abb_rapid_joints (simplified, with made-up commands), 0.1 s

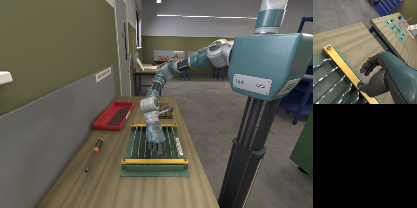R joints 37 65 -68 112 85 -44 -46, 389 -159 97, 1 -2 -100, 19 98 -2, 21, tips 15 29 124, 23 65 125, 6 65 125, -10 41 66, -21 39 60. Torso joints 878. Base. Camera 676 290 553, -48 -79 -38, -86 51 2
MoveAbsJ [36.8,65.1,-68.3,111.5,85.5,-44.0,-46.5], v10, fine, tool0;
g_MoveTo 21.1;
Set_thumb [14.7,28.6,124.3];
Set_index [23.5,64.7,125.2];
Set_middle [6.4,64.7,125.4];
Set_ring [-9.6,40.6,66.0];
Set_little [-21.1,39.0,59.6];
Set_torso [877.6];
Set_base [0.0,0.0,0.0];

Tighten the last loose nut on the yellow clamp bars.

MoveAbsJ [44.1,58.6,-69.3,98.0,100.1,-59.6,-75.2], v600, fine, tool0;
g_MoveTo 21.7;
Set_thumb [14.7,28.3,124.6];
Set_index [23.4,64.7,125.2];
Set_middle [6.6,65.2,125.4];
Set_ring [-9.6,40.3,65.3];
Set_little [-20.9,39.0,59.7];
Set_base [-0.1,-0.1,0.0];
